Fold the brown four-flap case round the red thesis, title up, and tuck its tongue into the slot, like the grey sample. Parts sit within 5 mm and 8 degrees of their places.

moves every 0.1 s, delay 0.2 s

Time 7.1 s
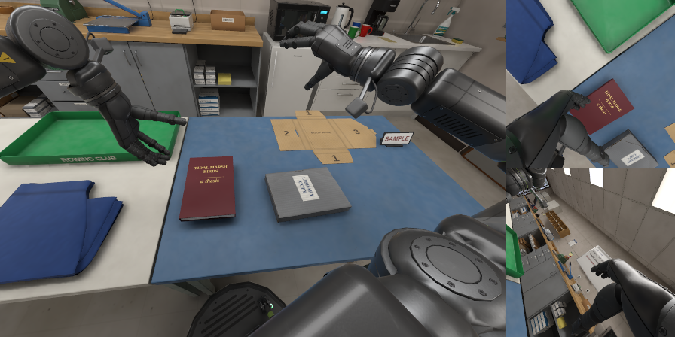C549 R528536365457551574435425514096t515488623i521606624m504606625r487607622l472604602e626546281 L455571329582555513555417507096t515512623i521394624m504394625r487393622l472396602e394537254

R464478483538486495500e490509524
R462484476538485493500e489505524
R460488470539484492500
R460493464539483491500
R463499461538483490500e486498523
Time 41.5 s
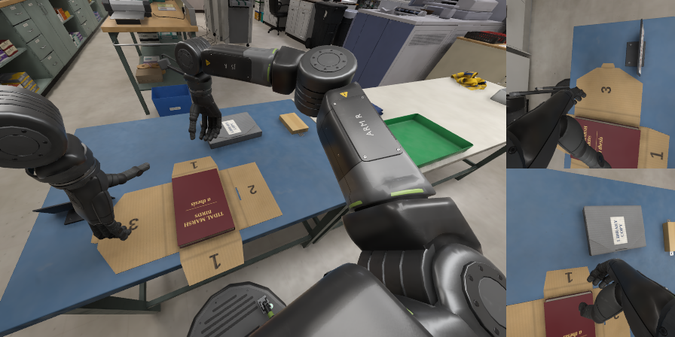C549 R459593359482579442524561576042t516520624i521576625m504577625r488577622l472579609e532535331 L441589297527578557534437570096t515525616i521381616m504380616r488380614l472385594e384532237

R488510503503489499500l500499500 L531506478498490500500t500492504i500506503m500505503r500506503l501505503
R488510503503489499500t500500501i501500500m500499500r500498500l500498500 L531507479498490501500t500493504i500507504m500505503r500510504l501504503
R488511503504489500500t500505500i500498500m500499500 L531509479498490500500t500494503m500505501r500506503l500503502
R489512503504489500500t501500500i500501500l500498500 L532510478498490500500t500492503i500508502m500509501r500508502l500506503
R490512502504489500500t500506499i500497500m500498500r500499500 L532511478498490500500t500489502i500508501m500505500r500506500l500506504
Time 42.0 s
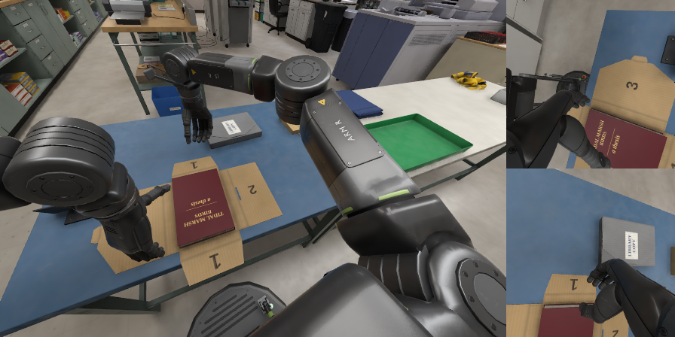C549 R453598361494582444511557582041t515519624i521575625m504575625r488575622l472577609e524539329 L455592287516580558522439576096t515516621i521393623m504392624r488391620l472395601e389529244

R491513500503488500500t500501500i500499500m500499500r500499500l500498500 L532511478498490500500t500490501i500507500m500507500r500509500
R493514500503489501500t500502500r500498500 L532512479498490500500i500505500m500505500r500504500
R494515499504489501500t500507499i500497500m500498500r500498500 L533514480497490500500t500495500i500505500m500509500r500507500l500502501e531499526
R495516497504489501500t500499500i500501500m499500500 L533516481497490500500t500494500i500506500m500505500e533501526
R497516496503489501500t500504500i500498500m500498500r500498500l500498500 L532518485498490499500t500493500i500506500m500508500r500508500e533503524
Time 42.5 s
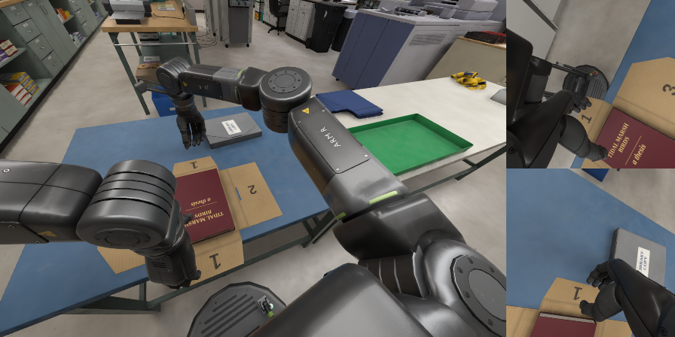C549 R449605363505586449493552585036t515523624i521573625m504573625r488573622l472575609e518543328 L471598276505582558508442581084t515503624i521404625m504402625r488402622l472402605e401527256

R498517496503489501500t500497501 L530524490498490499500t500494500i500506500l500503501e532510523
R498516496503489501500t500501500i500499500m500499500r500498500l500498500 L525526495498490500500t500494500i500506500m500508500r500508500l500507503e528517521
R498513497503489501500t500506499i500496500m500498500 L519524498498490500500t500494500i500506500r500505500l500512503e518528518
R498509497503490501500t499500500i500501500m500500501 L513520499499492499500t500495500i500505500m500505500r500505500l501511502e509531512
R500514495t500504500i500498500m500499500 L505518500499496499500t500495500i500504500m500505500r500505500l501506500e500529507
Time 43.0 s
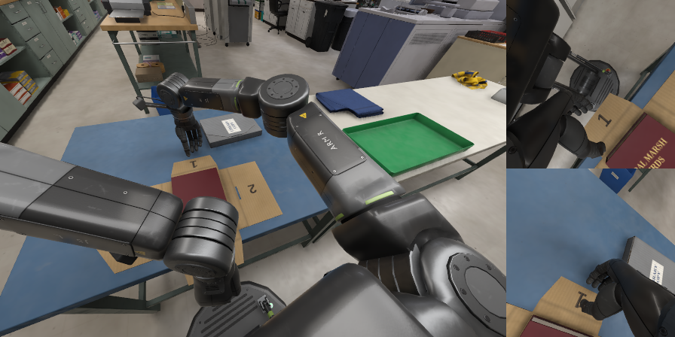C550 R447614361513588455475547585031t515525624i521571625m504571625r488570622l472573609e518547328 L486609270495584554493446584066t515494624i521413625m504413625r488412622l472406607e419530269

R500509497t500496501m500499500 L500511501t500494500i500504500m500502500l500502500e497517502
R501508496i500499500 L499507500t500486499i500507500m500504500e497511501
Lt499500500i501500500m499500500
R501501498500500500500 Lt500503500i500499500m500501500
Ri500502501 Li500497500
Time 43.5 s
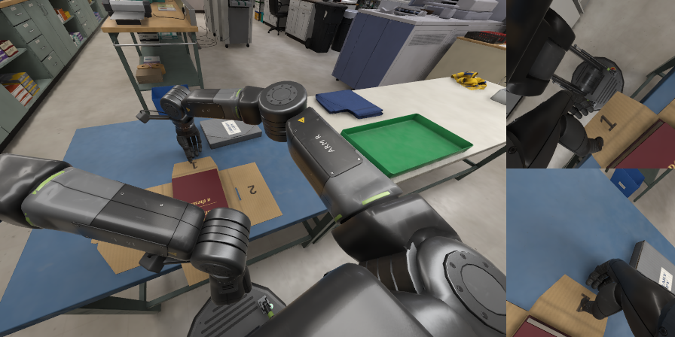C549 R447619361516590459467544584028t515525625i521568625m504569625r488570622l472572609e519549329 L489618271491585552486447584045t515481624i521423625m504420625r488419622l472417609e421542273

Ri500503501
hold
L499499499
Ri500504501
hold
Ri500505501m500502501
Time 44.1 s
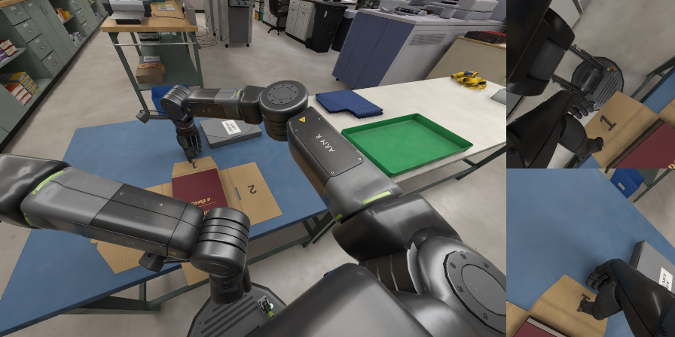C549 R447619361516590459467543584028t515525625i521567625m504569625r488570622l472572609e519549329 L489618271492585552487447584052t515487624i521420625m504420625r488419622l472417609e420542273

hold
Ri501505501
hold
R501501497i501506501 L498500501
R502501494 L497500503e494509499
R504502490i500506501 L496500507e492514498
R505502486 L495499510e492513498
R505501488 L496497508e494506498
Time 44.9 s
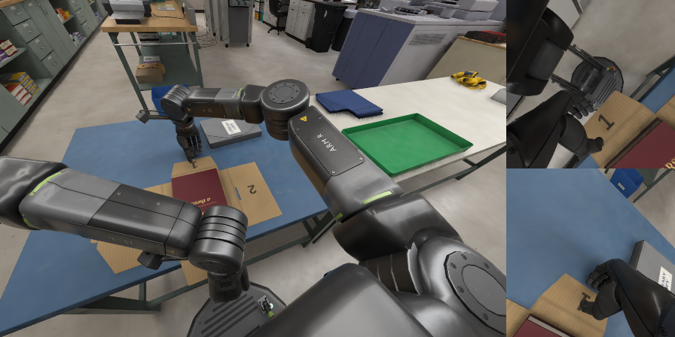C549 R447619360515590460467543584030t515525625i521570625m504570626r488570622l472572609e520548329 L488618271492585552487447584052t515487624i521420625m504420625r488419622l472417609e419543272

R503499492 L498496504
R502497495496500497500i500501500m500496499 L499492501504500501500i501503500
R501494497492500496500i500499500m500494499 L499490499508500501500i501505500
R501489497491500496500i500496500m500491498 L499487500509500502500i501506500m500505499
R501486495492501497500m500489498 L498486502508500502500i501507500
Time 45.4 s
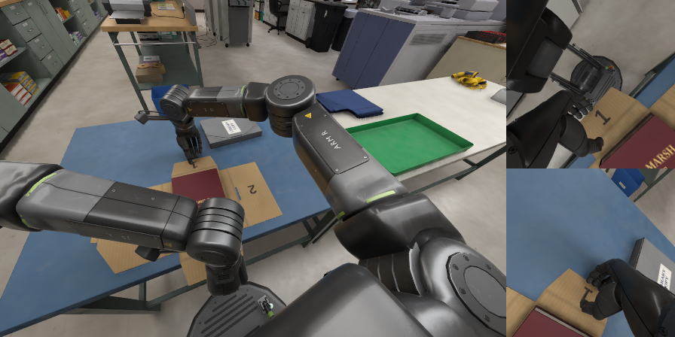C549 R448617357518588456468547582036t515524625i521574626m504577627r488570622l472572609e521547329 L487615273492583555487444582056t515487624i521416625m504416626r488419622l472417609e417545272

R502484492493501498500i500494499m500487497 L497484505508500502500m500506499
R504484488493500497500i500493499m500486497 L496484508508500502500i501508500m500507499
R505487485493500497500i500492498m500484496 L495486511508500502500i501509500
R505491483493500497500m500484496 L494488513507499501500i501510500m500508499
R506495483494500497500i499494499m500485496 L494491515506499501500i501511500m501509500
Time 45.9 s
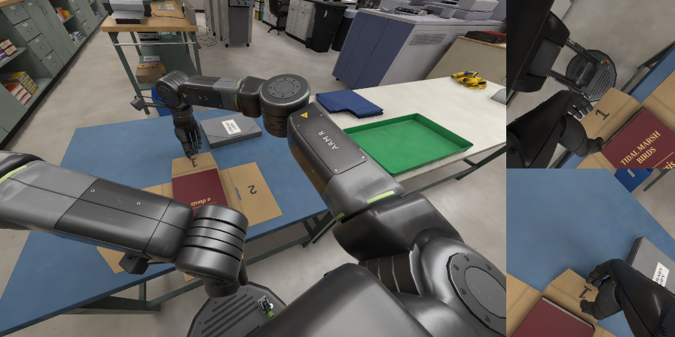C549 R449609356520584449470555578035t515524625i521573626m504576626r488570622l472572609e518546329 L487608274490577563488436576056t515487624i521416625m504416625r488419622l472417609e418539271

R505498485t500499500i499500500m500496499r500502500l501501500 L495494514503500501500m500501500
R500499497503499500500m500507502 L500496502497501500500i500508500m500497501
R495499513511500504500t500500499i500505502r499500500l500499500 L507498486489500498500i500503500m500496500
R492506521514500506500t500498500i501509502m500509502r500501500l500502500e503495500 L511507477485500498500i500499500m500497500
R493515519514500505500t500499500i501504501m500503501r500499500l500501500 L510519477486500498500i500497500
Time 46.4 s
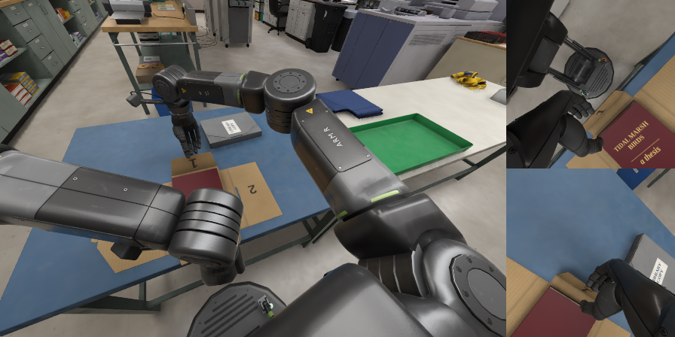C549 R449607354520585451469553579028t515524625i520566624m504567624r488571622l473573609e521543329 L486604276490579560487439578048t515487624i521426625m504421625r488419622l472417609e416537270

R496525509508500503500t500497500i500505500m500504500r500503500l500503500 L506528485i500494500
R499527501502500501500i500503500m500503500l500502500 L501528495499500500500i500495500
R501518498499500500500t500498500 L499519499
R500507498 Li500498500
hold
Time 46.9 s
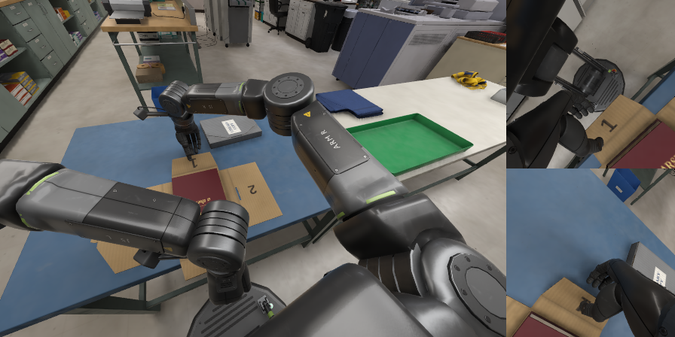C549 R447617360515591461467542585037t515521624i521573625m504573625r487573622l472575609e521546329 L488616270491586550486449585052t515487624i521421625m504420625r488419622l472417609e419545272

R500498498
hold
hold
R506498485495500498500 L493499515501500500500
R511498471492501496500 L487499530502501500500
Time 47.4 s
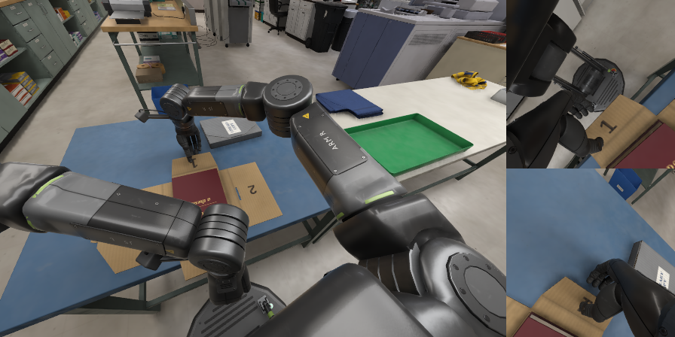C549 R447618360515591461467542584038t515521624i521573625m504573625r487574622l472575609e521547329 L488616270491586551486449585052t515487624i521420625m504420625r488419622l472417609e419546272

R511497468493501497500 L486499532
R509496475 L490497523501500500500
R506490482497500499500 L494491515502500500500
R504484488495500498500 L496484510504500501500
R504480488494500498500 L496480511504500501500i499501500
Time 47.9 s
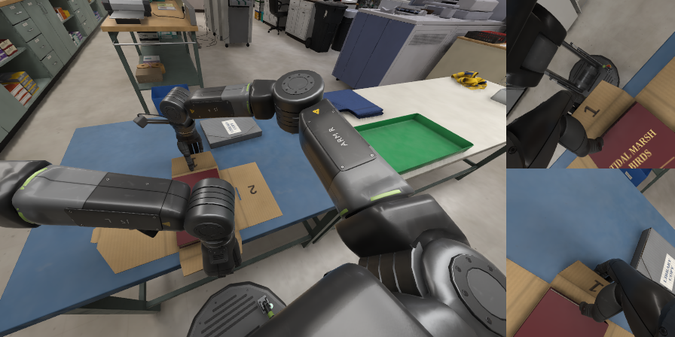C549 R452617348518586453469550581038t515521624i521573625m504573625r487574622l473576609e526544331 L483616282492585552486447584053t515487624i521419625m504420625r488419622l472417609e414546270

R506480484495500498500 L494480514504500501500i499503500
R508482478497499498500i500498500m500498500 L492483520
R510486473498501499500i500497500m500497500 L490486525i500505500
R509492472498507499500m500496499 L490491526i500506500
R509496476498514499500t500501500m500497499r500498500l500499500 L489496523501499500500t500504500i500502500m500497500r500496500l500496500
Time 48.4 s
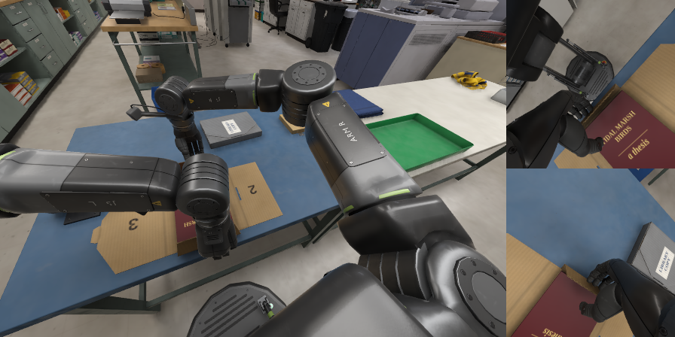C549 R455608340521582447470557577040t515520624i521574626m504576626r487574622l473576609e529540331 L480607290491582556487443581054t515487624i521416625m504419625r488419622l472417609e412541268

R512503484498518499500t501506499i500498499m500498499 L482501515501496500500m500496500
R516506493497518500500t501510498i500496499m500498499r500498500l500498500e517496502 L473504508500493500500t500502500m500497500r500497500l500498500
R517508498497518500500t501515497i500493499m500497500l500498500e518500503 L469505502500491500500t500505500i501494500m500494500r500495500l500496499
R517508501497518500500t501513497i500493499m500497500r500498500l500497500e517502503 L469505499501490500500t500502500i501496500m500498500r500498500l500499500e478499484
R517510503497518499500t501514496i500492498m500496499e517505503 L469505496501490500500t500507500i501490500m500494500r500494500l501497499e478500483
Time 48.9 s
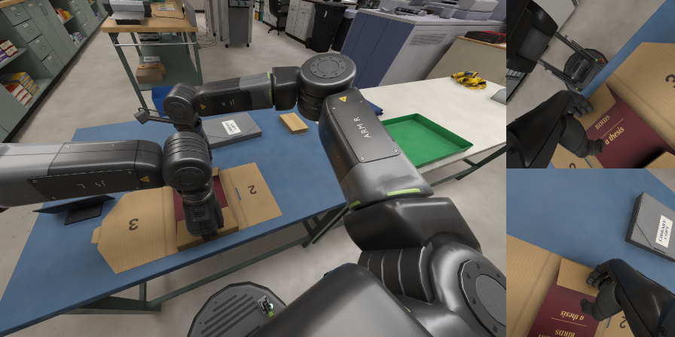C549 R461608332506580440491560579028t516527623i521570625m504572624r487572622l473574609e536537332 L470607300487582556481443580058t515490624i520419625m504416625r488416622l472414609e407542266

R515506506498517500500t499490502i500503501m500500501 L471502496500491500500t500501500i501494500m500499500r500499500l500499500
R509505503499511500500m500502502 L480503498497495496500t500506500i501489500m500494500r500494500l501496499
R504502500t499486504i500506502m500504503 L488502504496498491500t500502500i501493500m500499500r500499500l500499500
R501501497 L492501506496500488500t500507500i501488499m500494500r500493500l500494498
Rm499504502 L493501506496501488500t500502500i501493499m500498500r500498500l500497499
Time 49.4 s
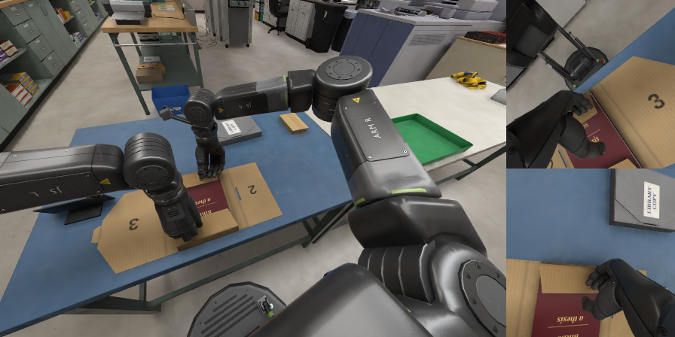C549 R466611334490578438512563577025t515528623i521568625m504567624r487570622l473572609e545538333 L457609299483584552468446578072t515496624i521409626m504409625r488409622l473408608e396543258

L494501505496502488500t500507500i501489498m500493500r500493500l500493497
Rm499504501 L495502505496502488500t500502500i501493499m500497500r500498500l500497499
L495503506496502488500t500507500i501488498m500493500r500493500l499494497
L495505506496502488500t500502500i501493499m500498500r500498500l500498499
L496506506497503488500t500507499i501490496m500493500r500493500l500495497
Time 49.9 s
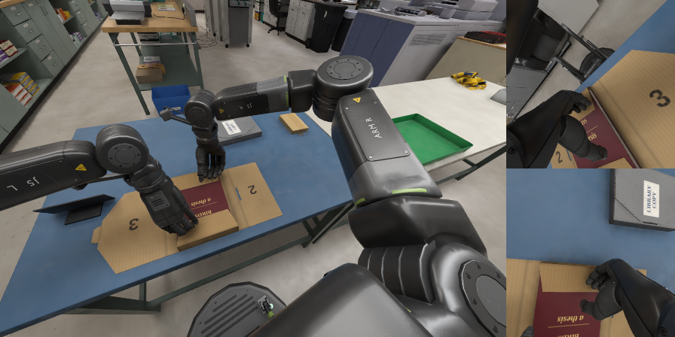C549 R467612333490578438512562577030t515524625i521569626m504569626r487570622l473572609e545538333 L454609302505589544459461582088t515504624i521399625m504402625r488402622l472402605e390551251

L497507506497503488500t500502500i501493497m500497500r500497500l500498499
Rm500504500 L498509506497503488500t500507498i501489495m500492499r500492499l500495497
L499510507497503488500t500503499i501496499m500497500r500497499l500498499
L500511507498503489500t500508496i501491496m500492497r500492497l500494496
L501511507498503489500t500503499i502498499m500499500r500499500l500498499
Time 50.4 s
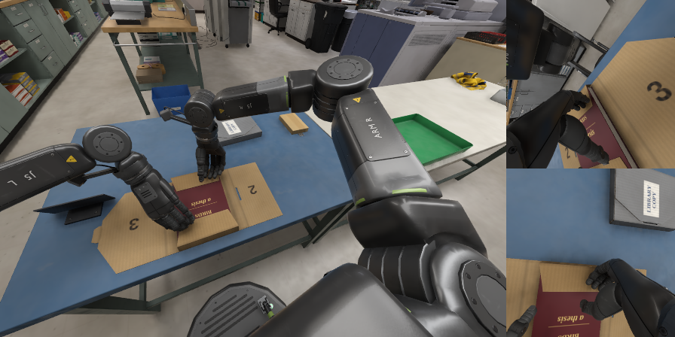C549 R467612333490578438512562577030t515524625i521569626m504569625r487570622l473572609e545538334 L452612306526589537456477587096t515512623i521390622m504394625r488393621l472396603e388559249

L502512507499504489500t500505497i502495498m500495497r500495497l500494496
L503513508499504489500t500503498r500497498
R500501499 L504513508499504489500t500507495i503492495m500491494r500492495l500493494
R500502499 L505513507499504490500t501512493i504490492m500488492r500491494l499491492
L507515505497505492500t500516489i504486486m500487490r500488491l498488488
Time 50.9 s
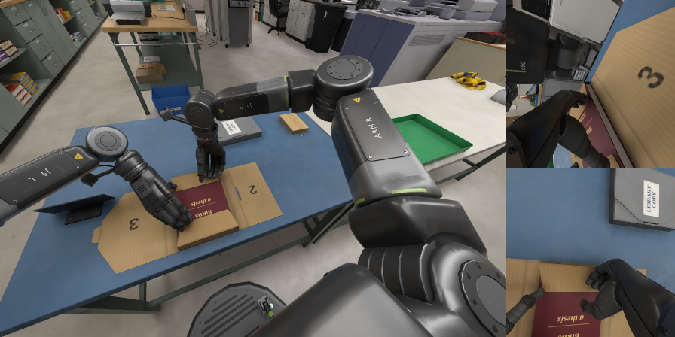C549 R467612333490578438512562577030t515524625i521569626m504569625r487570622l473572609e545538334 L452616309547584528459493591096t515519619i520379616m504387621r487387618l472389598e391567251

R501501499499501500500 L508516503495506495500t499513490i504488486m500489492r500486489
R506494502500506500500m500505502 L507513501t500508492i505490487m500491493
R513486505500511500500m499505502 Lt503503496i505495491r500494495
R529485510501514500500m500502501 L502505500500501500500t505502498i504499496l499496496
R545489512501515500500m500498499 Lt506501499i503502500
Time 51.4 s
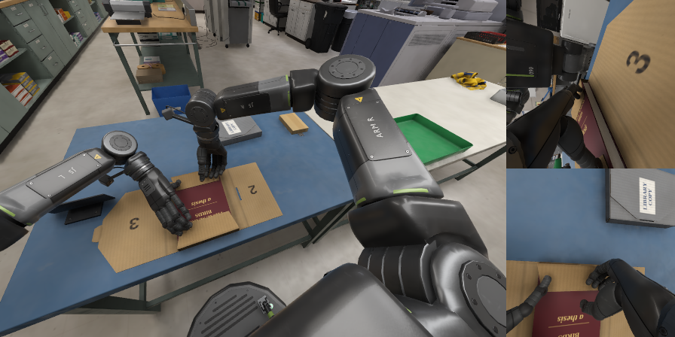C549 R468610334487578439517562577031t515524625i521569626m504572626r487570622l473572609e546537334 L454620311556581520464501593096t511536606i521363600m503371609r487370605l471380589e396572255

R554495513502515499500m500497499 Lt507500500i503501501l499496496
R556498513502515499500m500497499e552498490 Lt508500500i503502503l499497496
R555502513501515499500e549501487 Lt508500500i502503504e504501502
R554505513501515499500 Lt509500500i502505506
R551513513501515499500 Lt508500501i501507508
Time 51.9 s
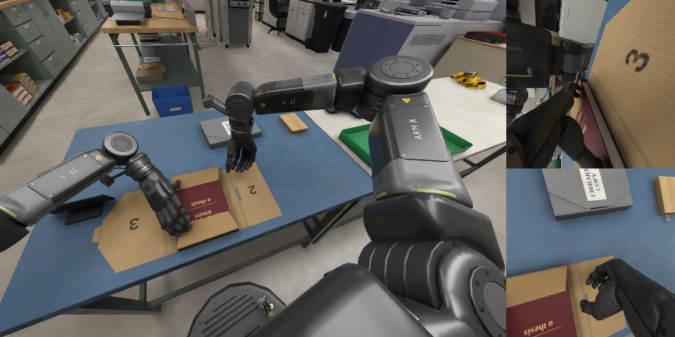C549 R491608341472580447537560571030t515524625i521569626m504570626r487570622l473572609e568536331 L454621311555581521465500594096t512537605i523362598m503369608r487369604l470376584e395572255

R547517514502515499500 Lt509500501i501509510
R537519512501515498500 Lt509499501i501511511
R525516509501514498500 Li501513511
R512509504501509499500 Lt509499501i501514511
Li501515510
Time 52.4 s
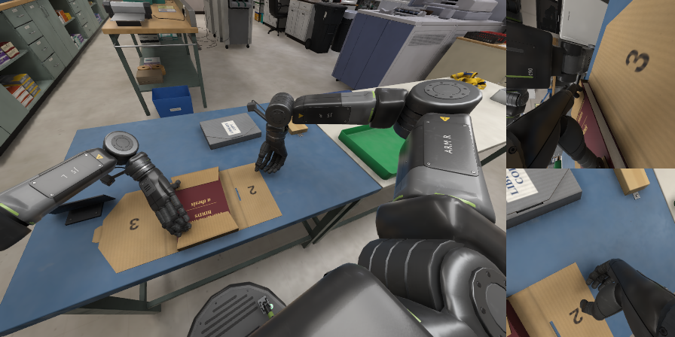C549 R515616349459581459558558558030t515524625i521569626m504570625r487570622l473572609e590542323 L454620311556581519466501594096t514537605i522364602m503369608r487369604l469375583e396572256

R500499500 Lt510498502i501516511
R499499500500500499500 L502506500i501516511
Li502516510
Li502516510
Lt509497502
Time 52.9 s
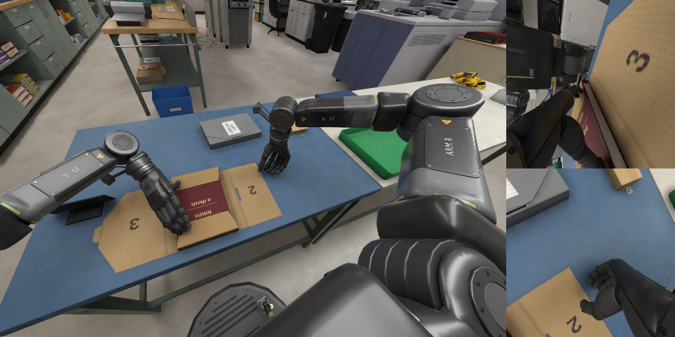C549 R516617350458582461560557556030t515524625i521569626m504570625r487570622l473572609e591542323 L454620311556581518467502594096t515537605i520368605m503369608r487369604l469375583e396572256

Li503516509
R498499499 Li503516509
Lt509497503i504516509
Lt509496503i504516509
hold
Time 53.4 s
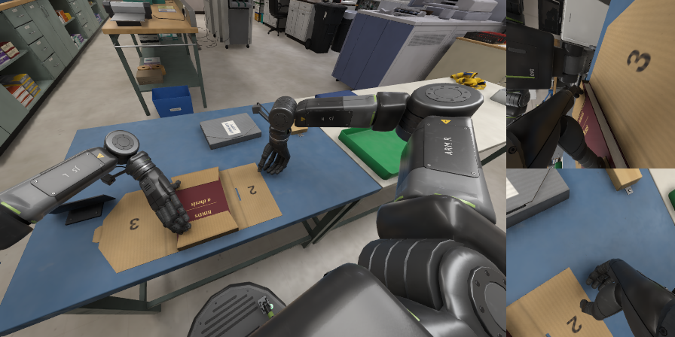C549 R516617350458582461560557556030t515524625i521569626m504570625r487570622l473572609e591542323 L454620311556581518467502594096t515537605i520370606m503369608r487369604l469375583e396572256

hold
R497504499
R494509497 Lt509496502i505516509
R489508495
R486502494e488496506
R489499495 Lt508497501
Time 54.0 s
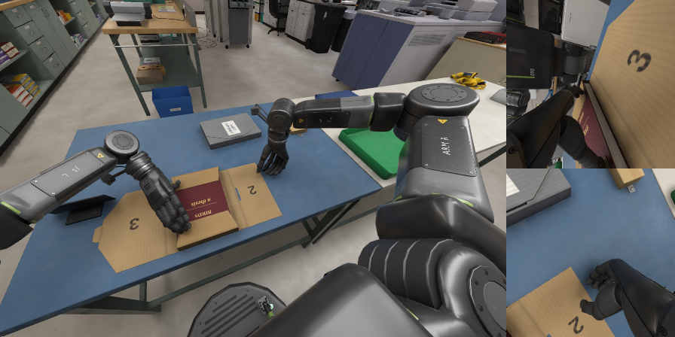C549 R515619349458582461560557556029t515524625i521568625m504568625r487570622l473572609e589543324 L454620311556581518467502594096t516537605i520370607m503369608r487369604l469375583e396572257

R493495497i500501500
R495489497499500502500 Lt507497501i505515509
R495481498498500503500i501497500 Lt506498501
R492473497497499504500i501494499
R488467496496499505500i501492499 Lt506498501
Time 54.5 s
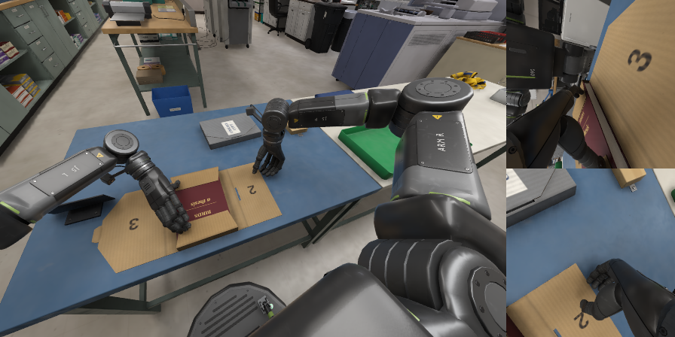C549 R512616348458582461560558555033t515524625i520575626m504569625r487570622l473572609e587540324 L454619311556581518467502594096t516536606i520370607m503369608r487369604l469375583e396571256

R482466494494499507500i501490499
R477467492493499508500i501487498 Lt505498500
R471471488492499508500i501485498e490491503 Lt504498501i505515508
R467476486492499508500i500485497e486491505 Lt503498501i505515508
R468485486493499507500i500491498
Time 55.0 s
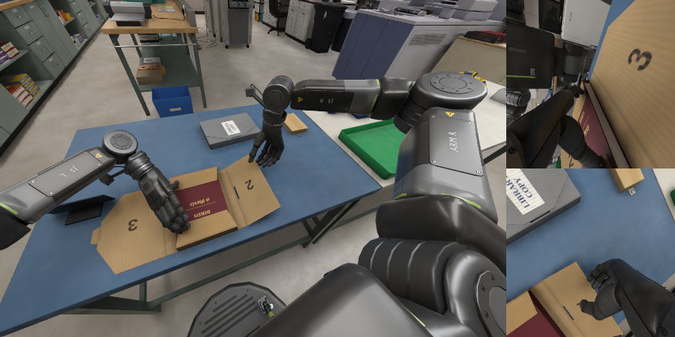C549 R506602347452576456556566551034t515524625i521577626m504569625r487570622l473572609e587538324 L453619311556581518466502594096t517537605i521370607m503369608r487369604l469375583e395571256

R477488491495500506500t500499500i500499500m500502500r500501500l500501500 Lt503498501
R505484501497500504500i500502501 Li506514508
R530480511498500503500t500501500i500501501m500499500r500499500l500499500
R538489514498500503500i500501501
R532502512498500502500t500504500m500497500r500497500l500497500 Lt504499500
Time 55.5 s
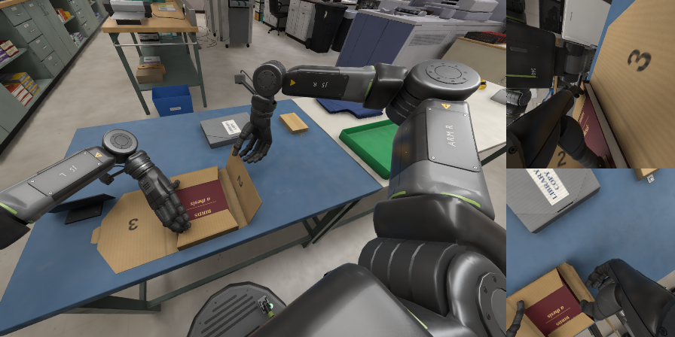C549 R499591343445565448548576544029t515524625i521564624m504571625r487571622l473573609e587535324 L454619311556581518466503594096t515537605i520371607m503369608r487369604l469375583e396571256

R525512510498500502500m500499500r500497500l500497500 Lt503499500
R522516510498500502500t500509498i499497499m500498499r500495500l500495500
R519521508498500502500t500503500i500499500m500495500e511509494 Li506513507
R516524506498500502500t500507498i500497499m500498499r500495500l500495500e507507496
R511527504t500499501i500501501m500499501r500498500l500498500
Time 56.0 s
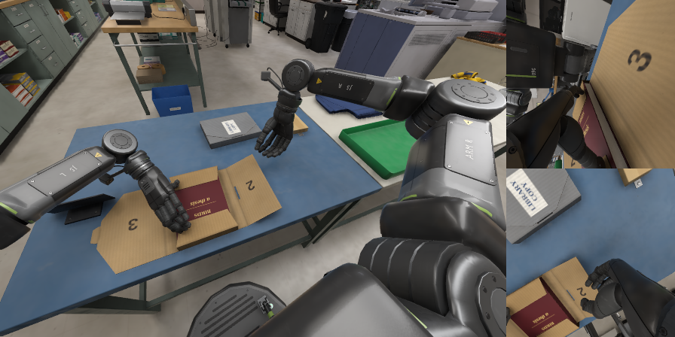C549 R512593349442561446545579542023t515528624i521564625m504568625r487567622l473569609e595540320 L454619311556581518466503594096t515537605i521371607m503369608r487369604l469375583e396571256

R507529503498500501500t500502500i500497500m500496500r500495500l500496500 Li507513508
R502529502498500502500t500501501i500498501l500497500 Lt503499500i507512508
R499528501498500502500t500504500i500496500m500495500r500495500l500495500
R498526500499500502500t500504500i500496500m500495500
R498522499499500502500t500504500i500496500m500495500
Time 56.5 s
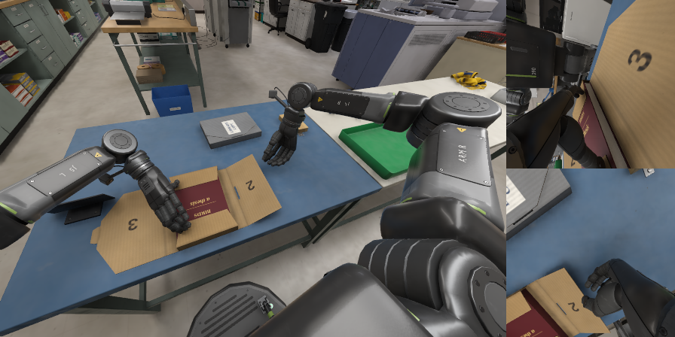C549 R518608351440557444542582538013t515533624i521561625m504562625r487559622l473562609e597546320 L454619311556581518465503594096t515537605i521371607m503369608r487369604l469375583e396571256

R499512499499500501500t500506498i500496499m500498499 Lt503500500
Rt500501500i500499500m500498500
Rt500505498i500497499 Li506512507
Rt501511496i499494498m500497499
Rt500499500i499500500m500499500
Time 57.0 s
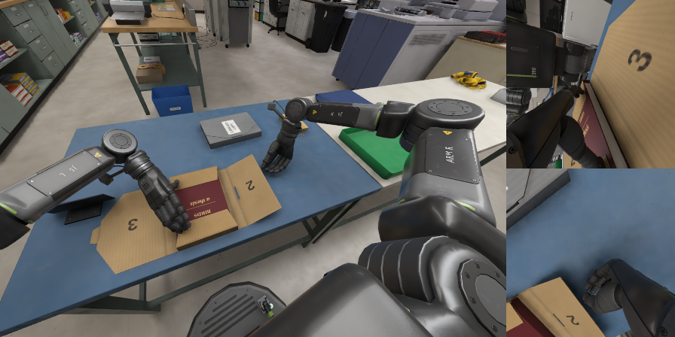C549 R517616351439554442540584537002t515539623i521556625m504557625r487557622l473559609e596548320 L454619311556581518465503594096t515537605i521371608m503369608r487369604l469375583e396571256

R496500499502500498500t500495502i500502501m500501500
R489502499505499495500t500497501i500501500m500500501
R484499498t500497501i501501500m500501500
R483494496500499500500i500501500 Li507511506
R485489495495499505500
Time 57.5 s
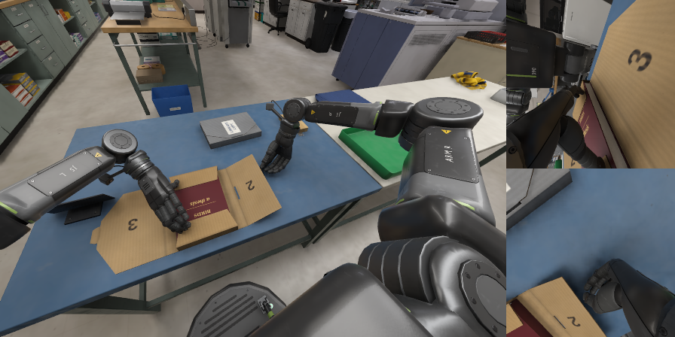C549 R515617351441558444542581540002t515539624i521556625m504556625r487557622l473559609e594547321 L454619311556581518465503594096t515537605i521371608m503369608r487369604l469375583e396571256

R485486494493500507500t500498501
R483490493495500506500 Lt502499500
R479500492e489496506
R477508493e484499509
R476511497e481500510
